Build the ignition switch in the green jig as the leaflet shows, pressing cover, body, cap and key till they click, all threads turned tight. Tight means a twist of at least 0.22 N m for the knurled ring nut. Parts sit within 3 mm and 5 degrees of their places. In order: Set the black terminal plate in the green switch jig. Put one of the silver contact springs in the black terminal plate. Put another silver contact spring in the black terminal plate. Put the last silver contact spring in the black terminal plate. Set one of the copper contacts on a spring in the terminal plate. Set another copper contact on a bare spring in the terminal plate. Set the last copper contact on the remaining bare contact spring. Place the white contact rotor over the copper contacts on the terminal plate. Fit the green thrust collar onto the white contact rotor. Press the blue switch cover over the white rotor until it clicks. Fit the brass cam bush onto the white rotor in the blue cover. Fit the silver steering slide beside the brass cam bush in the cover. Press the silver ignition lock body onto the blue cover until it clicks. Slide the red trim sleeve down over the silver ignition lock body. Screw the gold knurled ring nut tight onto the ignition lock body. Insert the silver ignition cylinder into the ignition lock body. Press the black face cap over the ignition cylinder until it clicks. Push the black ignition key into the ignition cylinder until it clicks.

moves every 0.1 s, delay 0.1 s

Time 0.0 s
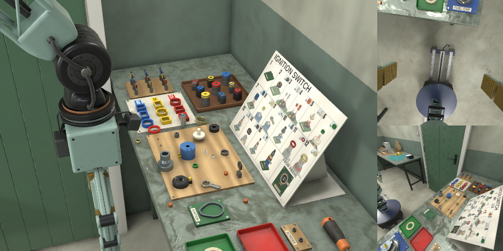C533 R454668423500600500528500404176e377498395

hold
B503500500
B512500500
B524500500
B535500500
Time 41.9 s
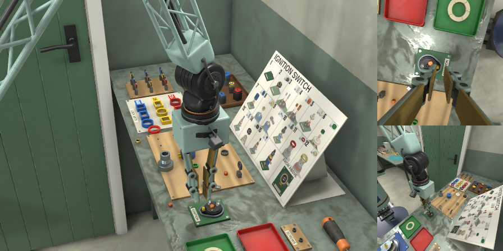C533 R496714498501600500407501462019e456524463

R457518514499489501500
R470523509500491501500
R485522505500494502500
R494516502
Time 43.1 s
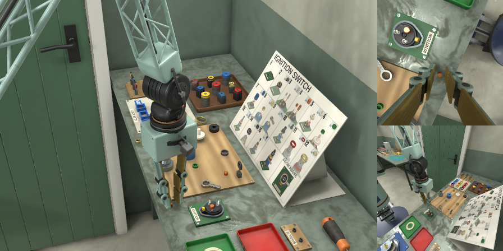C533 R482727503500600500414500450025e454531474

R500509500
R500507500
R500505500
hold
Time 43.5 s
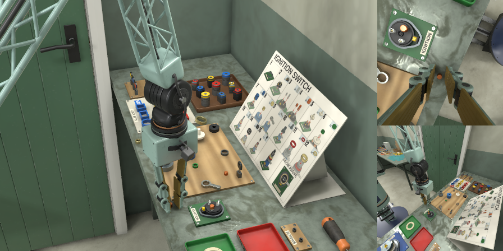C533 R482730503499600500414500450025e456534475

hold
R500500500500500500485
hold
R500500500
hold
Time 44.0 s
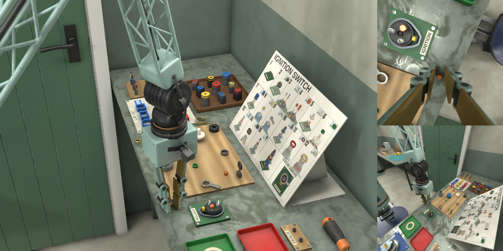C533 R482730503499600500414500450012e456534475

hold
hold
R500490500
R502480500500499500500
R510472499500490500500
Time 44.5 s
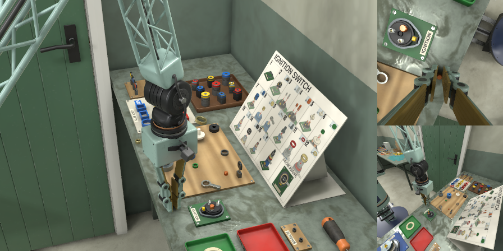C533 R482727503500600500414500450012e454530473

R522473498500479500500
R532480497499471500500
R539489497499466500500
R542497498500464500500
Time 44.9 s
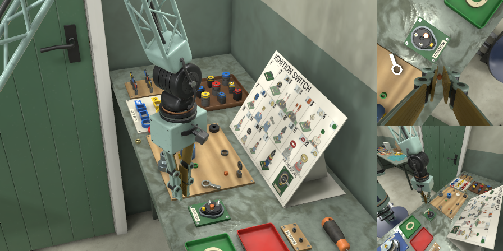C533 R492717502500600500435500424012e456527466

R542499496500464500500
R539501497500467499500
R535503498500471498500
R526505498500479498500
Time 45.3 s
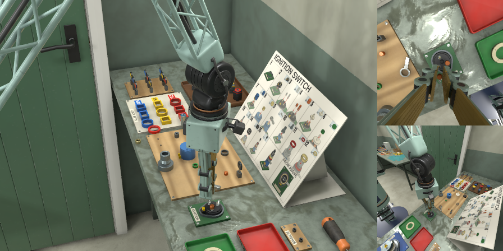C533 R509717500498600500481500402012e465531462

R516507499500489498500
R508507499500496498500
hold
R500501500
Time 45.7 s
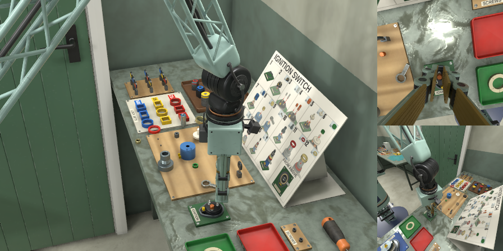C533 R516719499500600500497500400012e468533462

hold
hold
hold
R500502500
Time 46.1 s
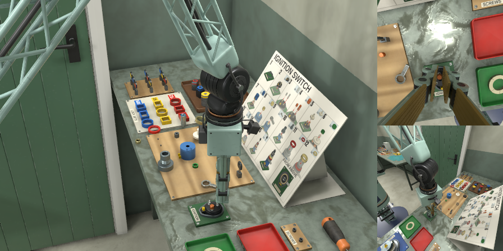C533 R516719499500600500496500400012e467533462

R499504500
R499505501500500501500
R500505500
R500506500
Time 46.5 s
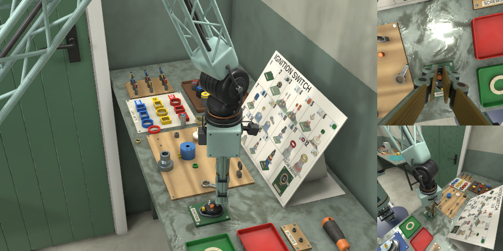C533 R515721500500600500496500400012e469535463

R500506500
R500504500
hold
hold
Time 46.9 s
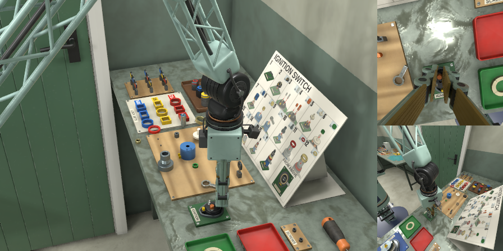C533 R515723500500600500496500400012e469536463

hold
R500500500500500500506
hold
hold
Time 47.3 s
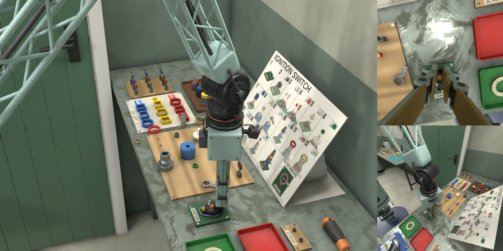C533 R516723500500600500496500400018e469536463

hold
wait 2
R500491500
R500482503
R500478516
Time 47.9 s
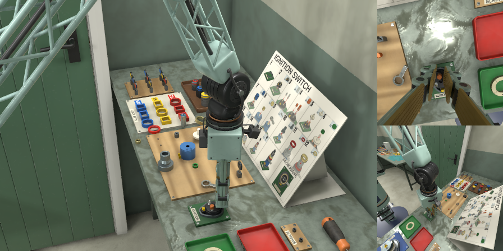C533 R516720500500600500496500400018e468533462

R501482533500501500506
R502490547
R502498555500501500500
R502506557
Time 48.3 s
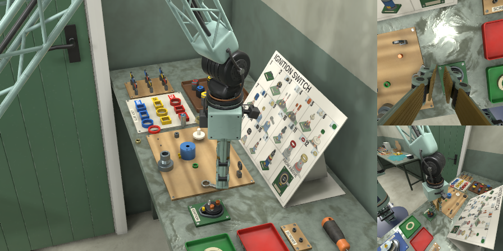C533 R517714515500600500495500400023e464536470

R502510551501501499500
R502515540
R501518528502501499500
R501517516502501500500
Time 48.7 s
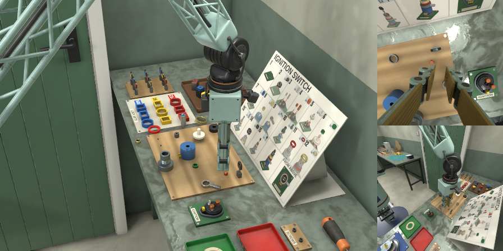C533 R518718535500600498494498400024e464546482

R500513506
R501508501
R500504500
hold
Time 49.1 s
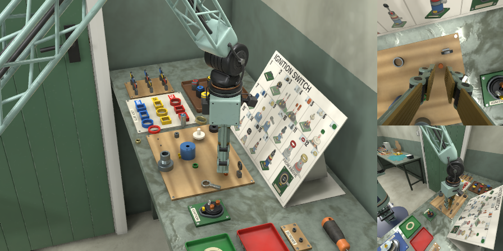C533 R518723538500600499493499400024e465549483

hold
hold
R500503499
R499506499
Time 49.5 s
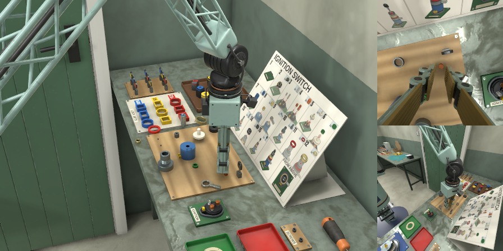C533 R518723537500600500493500400024e466548483

R499509499
R500509500
R500507500
R500505500
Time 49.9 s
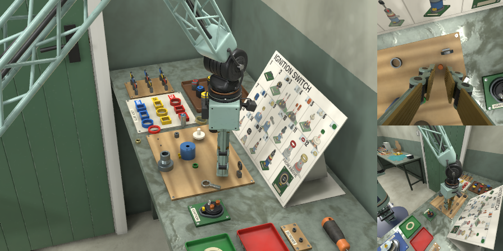C533 R518727537500600500493500400024e467551484

hold
hold
R500500500500500499486
hold
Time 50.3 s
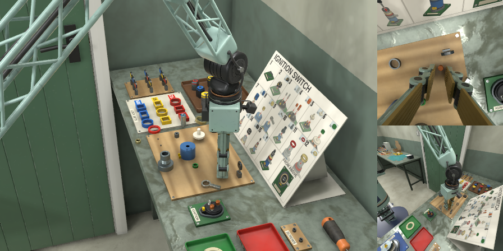C533 R518728537500600500493500400024e467551484

hold
hold
hold
hold
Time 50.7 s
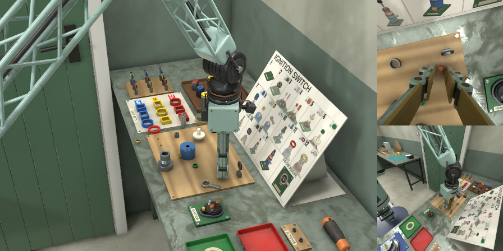C533 R518728537501600500493500400024e466551484

hold
hold
hold
R500500500500500500497
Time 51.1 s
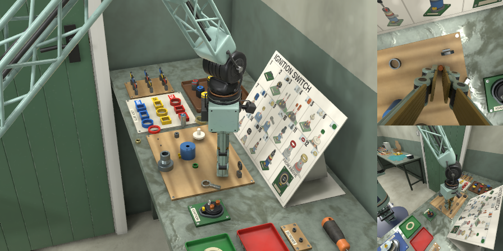C533 R518728537501600500493500400012e466551484

hold
hold
R500491500
R499483497
R495477485500504500500
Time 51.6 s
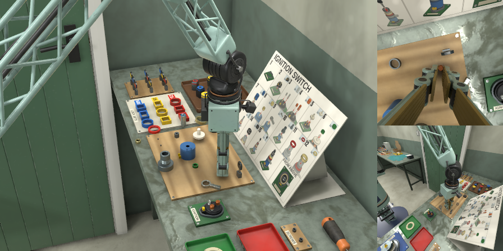C533 R518725537501600500493500400011e465548483

R491479472500508501500
R486485458500511501500
R483492451500513501500
R483497452499513501500
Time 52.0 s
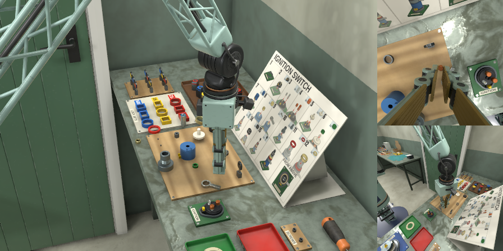C533 R513718524501600501481501402011e462537473

R485499456499512501500
R488501464498510501500
R491502471498507501500
R494503481498504501500
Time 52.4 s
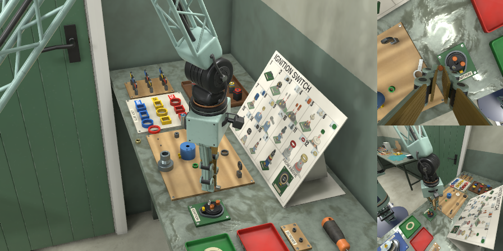C533 R506717506501600502465502406011e461530465

R496504488
R498503496
R499503499
hold
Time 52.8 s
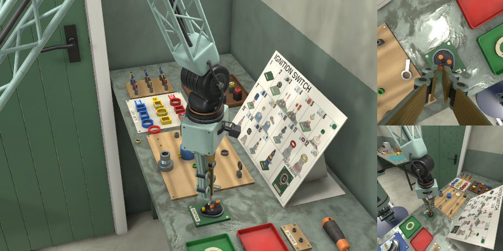C533 R505719502501600501463501407011e462531465

hold
hold
R500502500
R500504499
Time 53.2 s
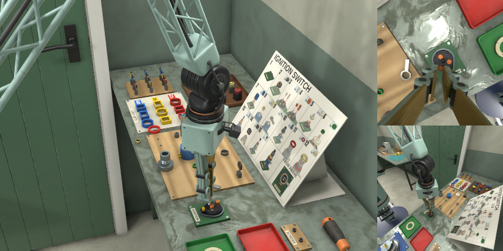C533 R505719502500600500463500407011e462531465

R501505499
R501505500
R500506500
R500506500
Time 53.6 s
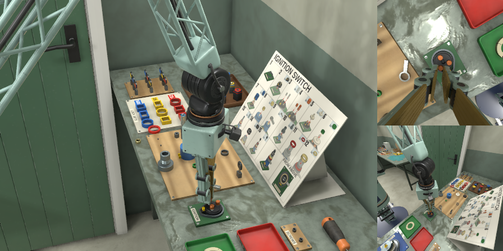C533 R505722502500600500463500407011e463533466

R500504500
hold
hold
hold
R500500500500500501507
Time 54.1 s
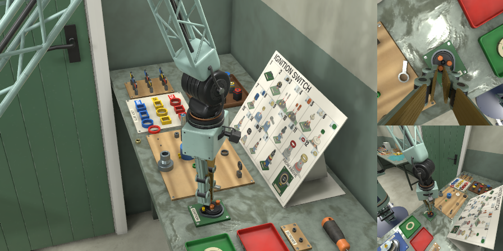C533 R505723502500600500463500407011e464533467

hold
R500500500
hold
hold
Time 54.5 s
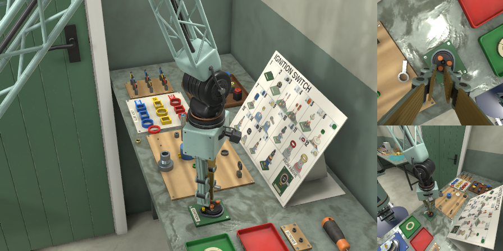C533 R505723502499600500463500407019e464533466

hold
hold
R500491500
R500482503
R499478516
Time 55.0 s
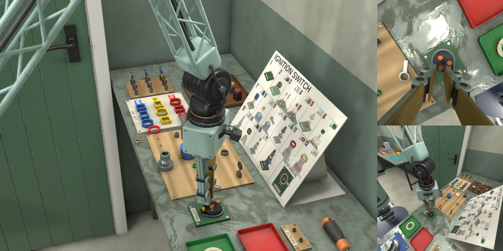C533 R505719502500600500462500407019e462531465

R498483533500500500505
R497490549499499500500
R496496557
R496500561500499500500
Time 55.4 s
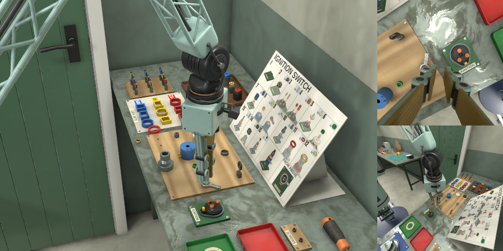C533 R504713521500600499463499407023e457532473

R496501560
R496500560502499500500
R496502561
R496501560502499499500
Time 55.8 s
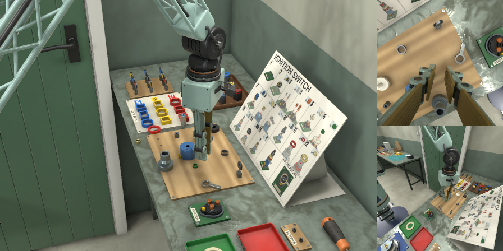C533 R504713547499600498464498407024e454542487

R496501560
R496501557502499499500
R497501552
R497502544503499500500
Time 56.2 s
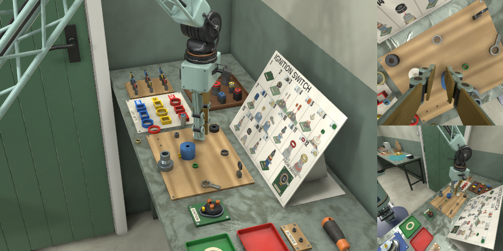C533 R503713571500600497465497406024e451553499

R498502534
R499503522
R500504514
R501503506
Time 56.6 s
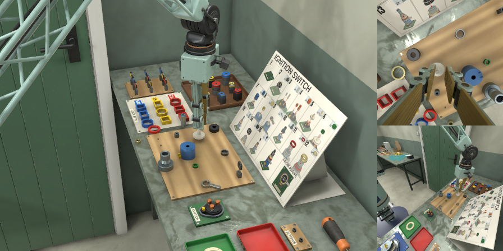C533 R503714582500600499466499406024e450559504

R500503502
hold
hold
hold
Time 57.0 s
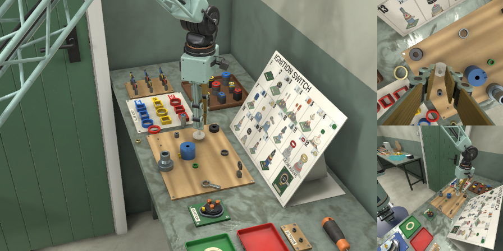C533 R503715582500600500466500406024e451559504

R501504499
R501509498
R500513499
R500514500
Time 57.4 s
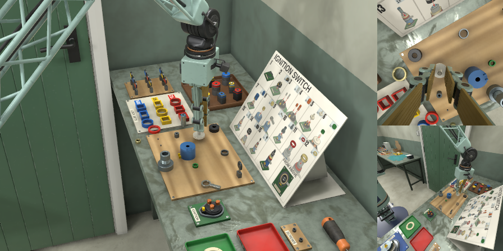C533 R503718582500600500466500406024e451561505

R500511500
R500507500
R500503500
hold
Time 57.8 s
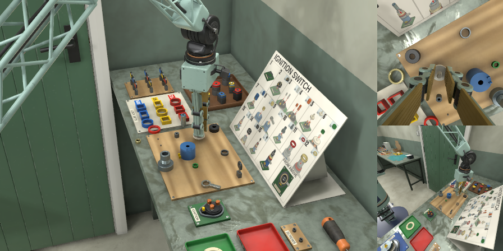C533 R503722582500600500466500406024e452563506

hold
R500500500500499499485
R500500500
R499500500500500500500
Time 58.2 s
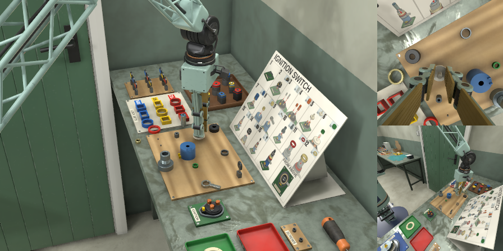C533 R503722582501600500467500406017e452563506

R500499500
hold
hold
hold
R500490500
